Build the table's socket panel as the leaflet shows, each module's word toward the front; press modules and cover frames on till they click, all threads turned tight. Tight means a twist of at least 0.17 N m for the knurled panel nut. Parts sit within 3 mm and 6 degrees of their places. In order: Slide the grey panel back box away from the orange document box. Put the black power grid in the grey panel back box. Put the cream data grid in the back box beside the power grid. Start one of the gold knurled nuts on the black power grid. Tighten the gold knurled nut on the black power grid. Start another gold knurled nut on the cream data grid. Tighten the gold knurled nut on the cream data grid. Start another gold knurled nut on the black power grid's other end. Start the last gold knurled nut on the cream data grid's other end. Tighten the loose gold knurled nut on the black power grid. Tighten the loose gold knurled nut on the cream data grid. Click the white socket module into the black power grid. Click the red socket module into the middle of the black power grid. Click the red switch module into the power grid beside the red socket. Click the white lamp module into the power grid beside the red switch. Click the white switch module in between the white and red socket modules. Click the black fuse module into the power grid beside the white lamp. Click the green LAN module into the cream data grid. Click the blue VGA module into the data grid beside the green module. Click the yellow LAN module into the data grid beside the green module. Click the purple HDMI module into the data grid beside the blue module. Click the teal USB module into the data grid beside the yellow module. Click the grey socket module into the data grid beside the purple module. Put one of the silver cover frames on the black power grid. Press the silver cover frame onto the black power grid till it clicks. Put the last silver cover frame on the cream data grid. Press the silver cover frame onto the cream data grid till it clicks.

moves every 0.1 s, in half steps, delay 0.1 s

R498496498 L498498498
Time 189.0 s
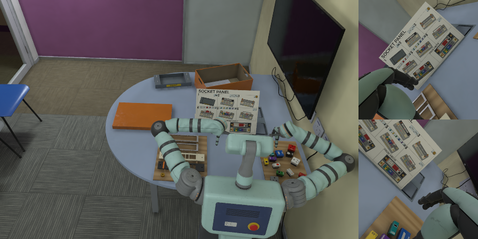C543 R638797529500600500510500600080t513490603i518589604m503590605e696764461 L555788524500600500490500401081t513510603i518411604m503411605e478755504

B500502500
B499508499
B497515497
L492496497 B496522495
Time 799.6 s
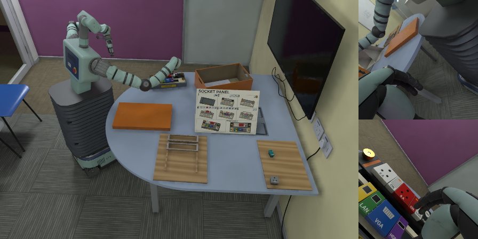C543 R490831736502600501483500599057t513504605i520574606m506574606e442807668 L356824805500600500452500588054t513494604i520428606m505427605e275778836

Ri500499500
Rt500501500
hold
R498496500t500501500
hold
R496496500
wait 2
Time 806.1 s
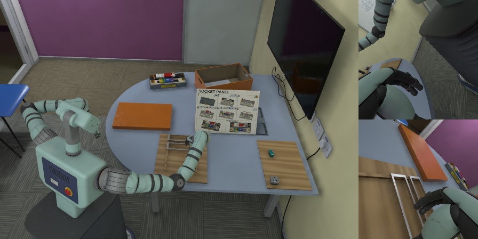C543 R522831541501600501451499587056t513505605i520574606m506573605e498807462 L373824561500600500425500566054t513494604i520428606m505427605e285778565

B494479504
B496485502
B498492501
B500496501
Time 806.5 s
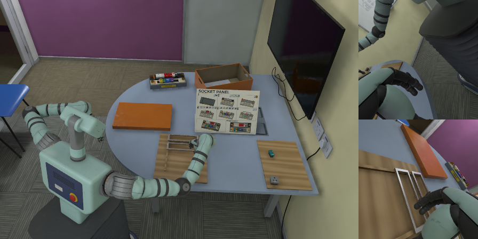C543 R527831536501600502450499587056t513505605i520574606m506573605e506807456 L378824554500600500425500566054t513494604i520428606m505427605e291778556

B502494501
B504487503
B505478504
B507471505
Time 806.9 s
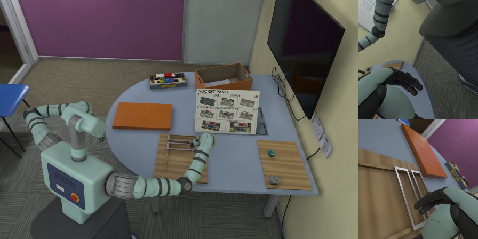C543 R531831536502600501450500586056t513505605i520574606m506573605e511807455 L382824553501600500424501565054t513494604i520428606m505427605e296778553

B510464507
B511458508
B513452509
B514447510
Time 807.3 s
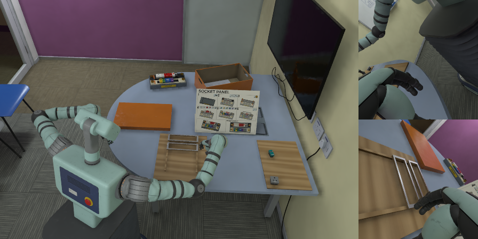C543 R545831534501600501448500585056t513505605i520574606m506573605e524807454 L395824549500600500423500564054t513494604i520428606m505427605e307779548

B515442510
B516438511
B518436512
B518434512
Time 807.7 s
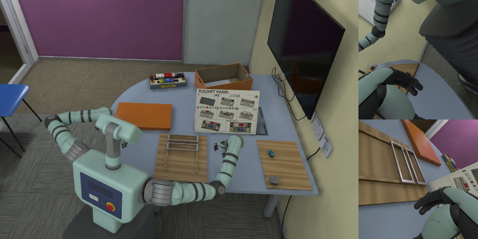C543 R571831532501600502445500583056t513505605i520574606m506573605e556807451 L421824541500600500420500561054t513494604i520428606m505427605e335778537

B518432512
B518432512
B518433512
B518434512
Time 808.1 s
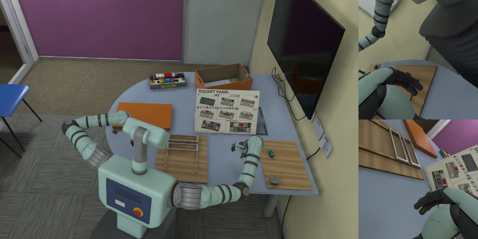C543 R595831531501600501442499582056t513505605i520574606m506573605e578807450 L444824535500600500418500558054t513494604i520428606m505427605e354778529

B517436512
B516439511
B515443510
B514448510
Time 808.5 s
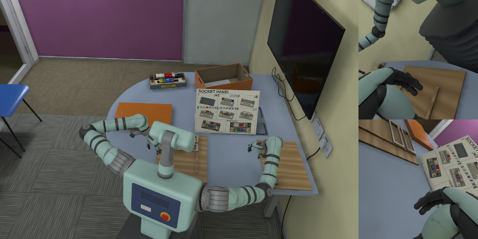C543 R619831531501600502439499579056t513505605i520574606m506573605e606807449 L469824530500600500416500555054t513494604i520428606m505427605e380778520

B513453509
B511459508
B509466506
B507472505
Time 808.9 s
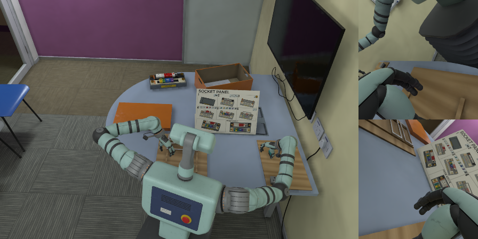C543 R637832532501600502437499578056t513505605i520574606m506573605e626807449 L487824526500600500415500553054t513494604i520428606m505427605e398778514

B505479504
B504487502
hold
hold
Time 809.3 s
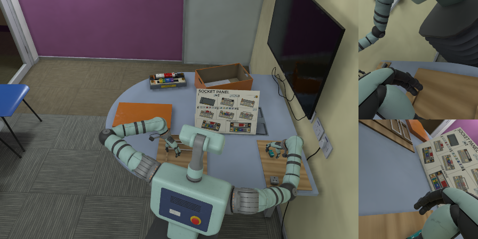C543 R644831532501600502436499577056t513505605i520574606m506573605e636807449 L494824525500600500415500552054t513494604i520428606m505427605e407778512

hold
hold
hold
hold
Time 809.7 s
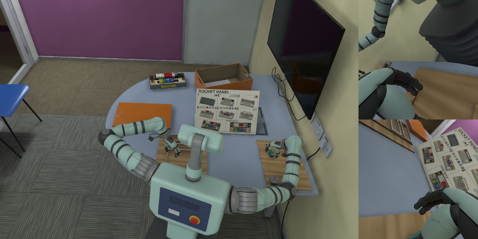C543 R643831532501600502436500577056t513505605i520574606m506573605e636807450 L493824525500600500415500552054t513494604i520428606m505427605e407778512

hold
hold
R503498508500510500500
R508500519500524500500
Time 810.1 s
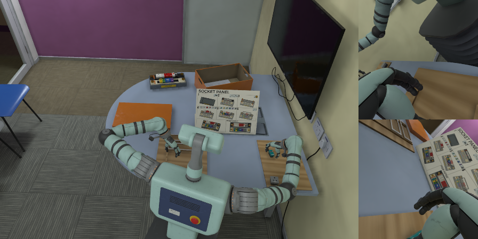C543 R644831533501600501437500578056t513505605i520574606m506573605e636807450 L493824525500600500415500552054t513494604i520428606m505427605e407778512

R515504532500538502500
R520508542500548502500
R521512546500552500500
R520516542500550500500
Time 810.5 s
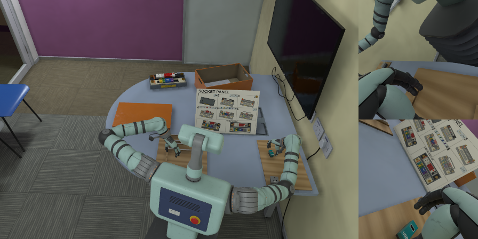C543 R647833541500600500464500593056t513505605i520574606m506573605e634807453 L493824525500600500415500552054t513494604i520428606m505427605e407778512

R513522530500536500500
R506522517502522498500
R501514506502510498500
hold
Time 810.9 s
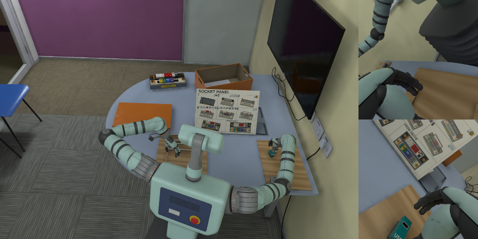C543 R650838547500600500487500599056t513505605i520574606m506573605e632807456 L493824525500600500415500552054t513494604i520428606m505427605e407778512

R500498496
R500496496500500500500
R500498498
R500510500
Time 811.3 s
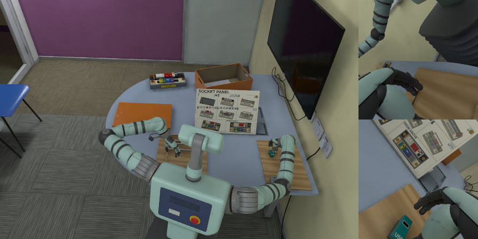C543 R650839547500600500487500599056t513505605i520574606m506573605e632808456 L493824525500600500415500552054t513494604i520428606m505427605e407778512

R500522502
R500524502
R500522500t500502500i500498500m500497500
R500520498t500505500i500496500m500495500
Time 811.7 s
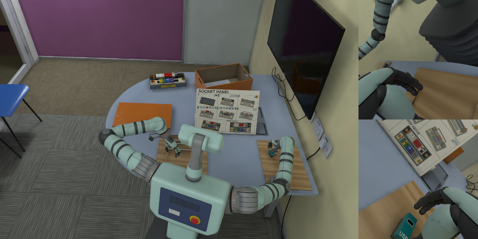C543 R650844548500600500487500599055t513505605i520573606m506573605e630809457 L493824525500600500415500552054t513494604i520428606m505427605e407778512

R500516496i500496500m500495500
R498508496t500504500i500496500m500495500
R498500498t500504500i500495500m500495500
Rt500504500i500495500m500495500
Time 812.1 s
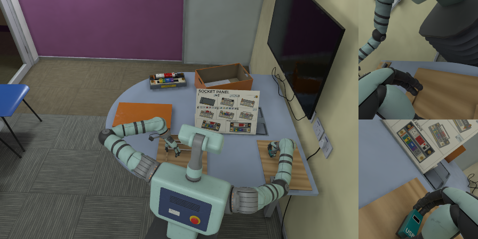C543 R650847548500600500487500599046t513510605i520569606m506567605e630810457 L493824525500600500415500552054t513494604i520428606m505427605e407778512

Rt500504500i500495500m500495500
Rt500499500i500495500m500501500
Rt500506499i500497499m500497499
Rt501521496i499491498m499491497
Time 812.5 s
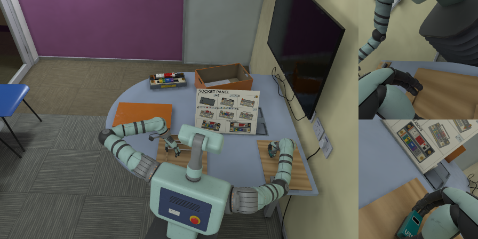C543 R650847548500600500487500599042t513510605i520564606m506565605e630810457 L493824525500600500415500552054t513494604i520428606m505427605e407778512

Rt503535490i498485496m499484495
Rt504537487i498482495m499483494
R500496496t504537487i498480495m500481494
hold
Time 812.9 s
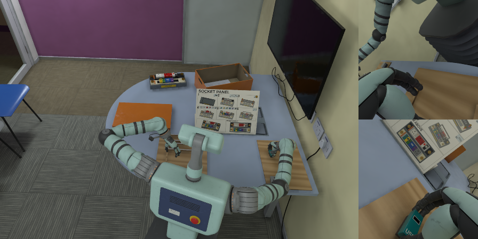C543 R650847548500600500487500599037t513514604i520564605m505564605e630810457 L493824525500600500415500552054t513494604i520428606m505427605e407778512

R500496498
hold
hold
R498474498
R498448498
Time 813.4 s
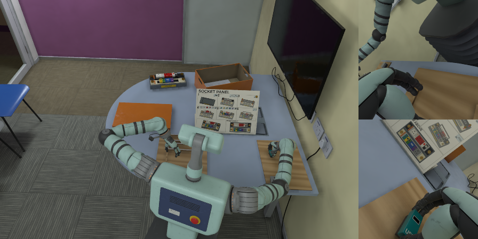C543 R650847548500600500487500599037t513513604i520564605m506564605e630810457 L493824525500600500415500552054t513494604i520428606m505427605e407778512

R500424496
R500408496
R498404498
R498404500
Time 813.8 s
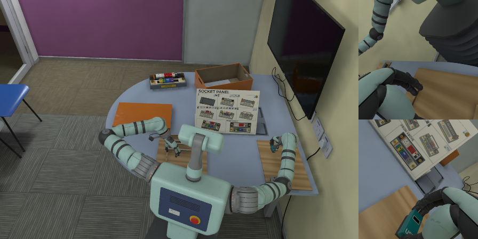C543 R651833547500600500487500599037t513513604i520563605m506564605e633805457 L493824525500600500415500552054t513494604i520428606m505427605e407778512

R500422498
R498442498
R498468498
hold
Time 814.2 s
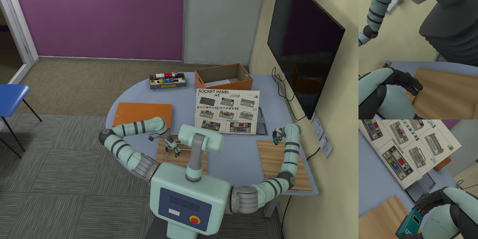C543 R650815548500600500487500599037t513513604i520563605m506564605e635796460 L493824525500600500415500552054t513494604i520428606m505427605e407778512

hold
hold
B499505500
R498496496 B497513500
B495523500
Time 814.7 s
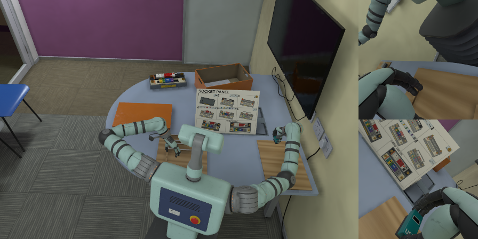C543 R650815548499600500487500599037t513513604i520563605m506564605e634796460 L493824525500600500415500552054t513494604i520428606m505427605e406778512

B494532500
B492540500
B490548500
R498496498 B489554499
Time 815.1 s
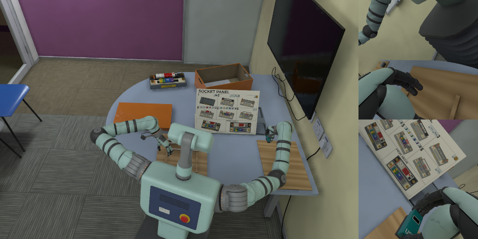C543 R636815550500600500487500599037t513513604i520563605m506564605e621796462 L479824528500600500415500552054t513494604i520428606m505427605e393778514

B488559499
B487563500
B486565500
B486566500
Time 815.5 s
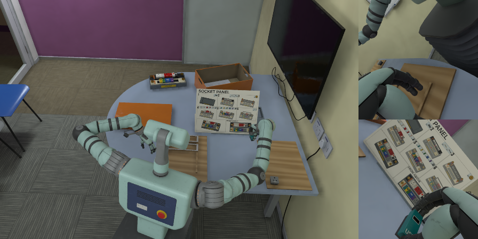C543 R611815554500600500487500599037t513513604i520563605m506564605e595796466 L454824532500600500415500552054t513494604i520428606m505427605e368778519

B486566500
B487564500
B488561500
B488557500
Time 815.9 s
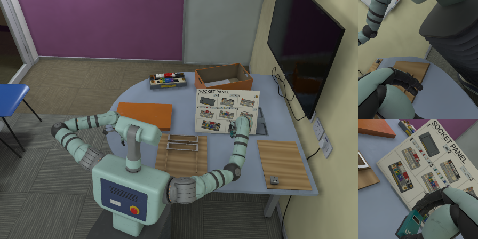C543 R578815560500600500487500599037t513513604i520563605m506564605e559796472 L421824538501600500415500552054t513494604i520428606m505427605e332778525

B489551500
B491543500
B493535499
B495526499
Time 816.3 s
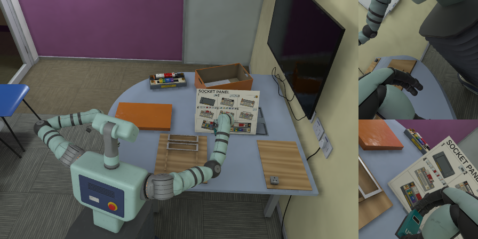C543 R558815563500600500487500599037t513513604i520563605m506564605e543796475 L401824541501600500415501552054t513494604i520428606m505427605e316778528

B497517500
B498508500
B500505500
B503510500
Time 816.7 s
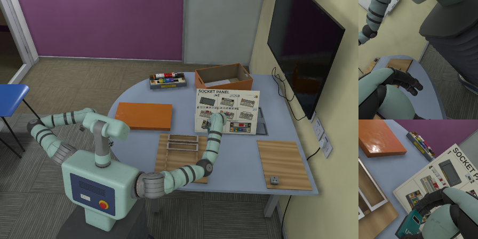C543 R551815564500600500487500599037t513513604i520563605m506564605e535796476 L393824543501600500415501552054t513494604i520428606m505427605e308779530

B506519500
B508527500
B510535500
B512543500
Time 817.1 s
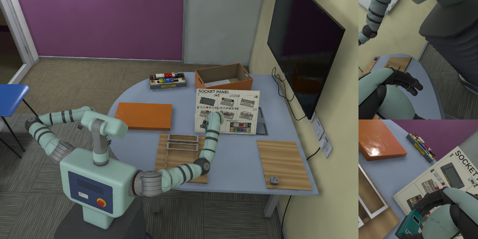C543 R545815569499600500487500599037t513513604i520563605m506564605e528796481 L388824547500600500415500552054t513494604i520428606m505427605e301778534

B514549500
B515554500
B517559500
B518563500
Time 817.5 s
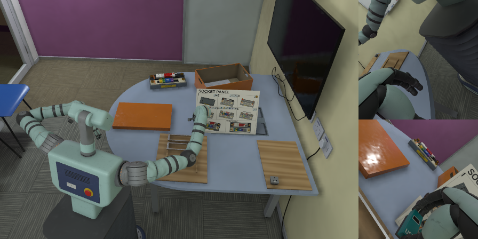C543 R527815582500600500487500599037t513513604i520563605m506564605e511796495 L370824561500600500415500552054t513494604i520428606m505427605e284778548

B518565500
B519566500
B519566500
B518565500
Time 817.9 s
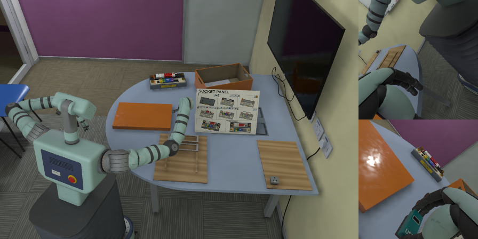C543 R504815600500600500487500599037t513513604i520563605m506564605e488796512 L346824579500600500415500552054t513494604i520428606m505427605e260778566

B517563500
B517559500
B516554500
B514549500
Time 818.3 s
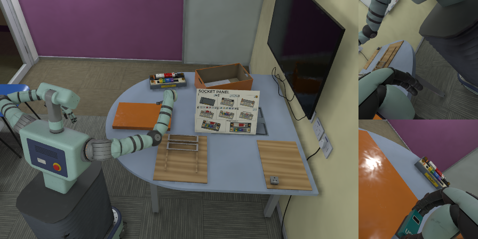C543 R480815618500600500487500599037t513513604i520563605m506564605e465796530 L323824596501600500415501552054t513494604i520428606m505427605e238778583

B511542500
B509535500
B508527500
B506518500
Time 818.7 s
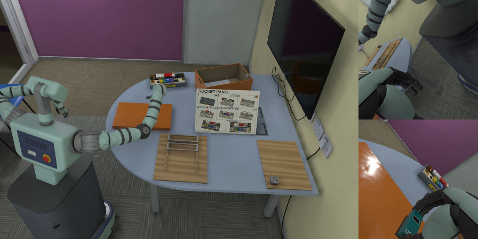C543 R465815630500600500487500599037t513513604i520563605m506564605e449796541 L307824608501600500415501552054t513494604i520428606m505427605e222778595

Rt505537487m498481493 B503509500
B502504500
B507504500
B515507500
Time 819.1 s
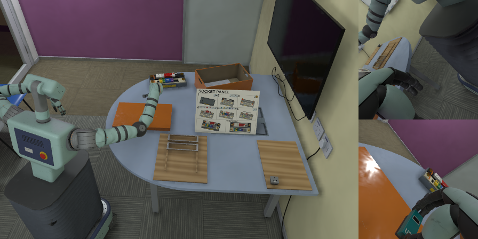C543 R461815633500600500487500599037t514513605i520564605m505563605e445796546 L303824612500600500415500552054t513494604i520428606m505427605e217778600

B524512501
B531517501
B538520500
Rt501537486 B545523500
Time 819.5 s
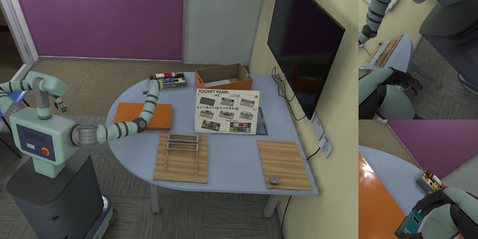C543 R460815644499600500487500599037t515513605i520564605m504563605e443796557 L302824622500600500415500552054t513494604i520428606m505427605e217779610

B550526500
B554529500
B557531501
B559531501
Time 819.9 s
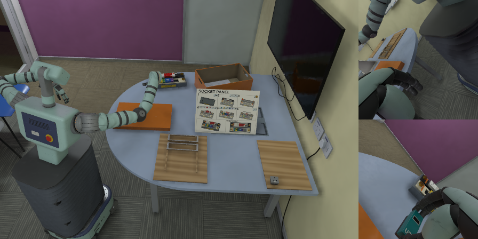C543 R457815668500600500487500599037t514513604i520564605m504563605e441796581 L300824646500600500415500552054t513494604i520428606m505427605e214779634

B560532501
B561532500
B560531500
B556530501
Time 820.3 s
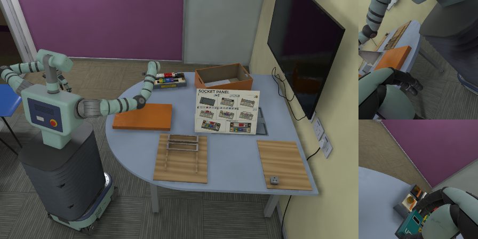C543 R453815702500600500487500599037t514513604i520564605m504563605e437796618 L295824680500600500415500552054t513494604i520428606m505427605e209778670

B552528501
Rt501537487 B548526500
B543523500
B536519501
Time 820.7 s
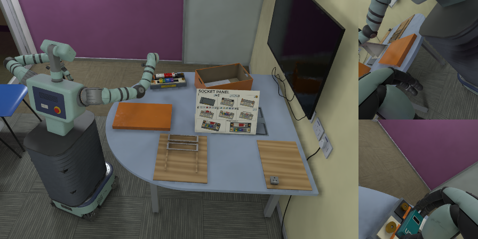C543 R450815725500600500487500599037t513513604i520563605m504563605e434796637 L292824703500600500414500552054t513494604i520428606m505427605e207778689

B529515501
B522511500
B514507500
hold
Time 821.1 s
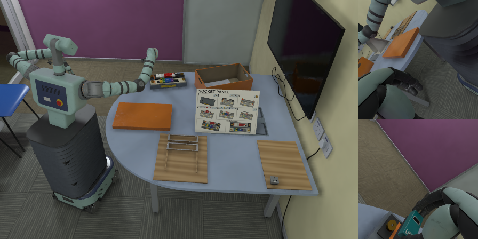C543 R448815741500600500487500599037t512513604i520563605m504563605e433796652 L291824718500600500414501552054t513494604i520428606m505427605e205778704

hold
hold
R509508489500500498500 B500500500
R522524484
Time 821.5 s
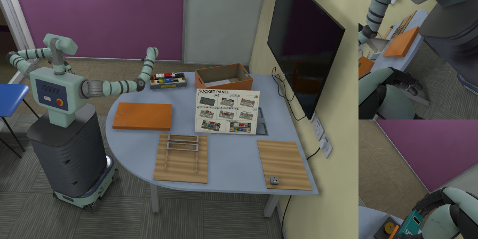C543 R448815741500600500486500599037t512513604i520563605m504563605e433797653 L290824719500600500414500552054t513494604i520428606m505427605e205778705

R535538475500498496500
R542546464501498494500
R542546460503498494500
R538544464501498494500
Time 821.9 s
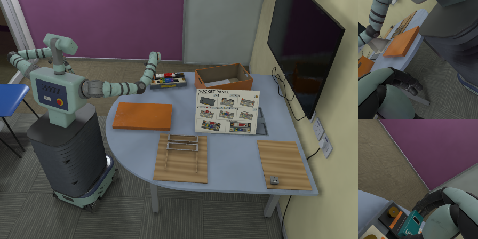C543 R456824736503600501485500599037t512513604i520563605m504563605e435802646 L290824719500600500414500552054t513494604i520428606m505427605e205778706

R527538475
R513530487500500498500
R505516494
hold
